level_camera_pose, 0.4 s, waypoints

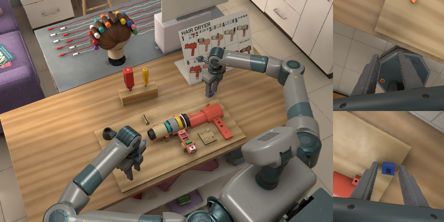R 237 1464 1202, 0 100 0, 69 0 72, 44. L -129 1322 666, 0 100 0, 54 0 84, 38. Base. Camera 1502, 0 80 59, 100 0 0
R559866551500600500569500572044 L468830417500600500554500584038 B500500500

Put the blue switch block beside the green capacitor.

R559863550500600500569500572018
